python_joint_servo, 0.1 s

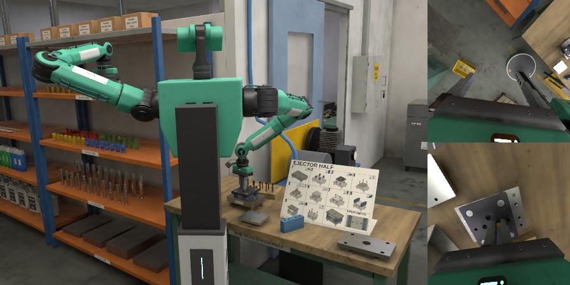R joints 80 30 -126 106 -113 55 -51, 459 -142 105, 0 -1 -100, 68 74 0, 10. L joints 41 123 -18 120 125 -100 17, 300 504 642, 0 0 -100, 0 -100 0, 110. Torso joints 867. Base. Camera -1424 -196 773, 97 11 -22, 10 -99 -4
right.servo_j([1.396, 0.528, -2.191, 1.849, -1.981, 0.960, -0.896])
right.gripper.move(0.010)
left.servo_j([0.724, 2.140, -0.316, 2.099, 2.185, -1.742, 0.288])
left.gripper.move(0.110)
torso.move(0.867)
base.move(0.000, 0.000, 0.000)

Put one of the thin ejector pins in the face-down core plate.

right.servo_j([1.395, 0.527, -2.191, 1.846, -1.979, 0.960, -0.897])
right.gripper.move(0.020)
left.servo_j([0.722, 2.139, -0.314, 2.098, 2.185, -1.742, 0.288])
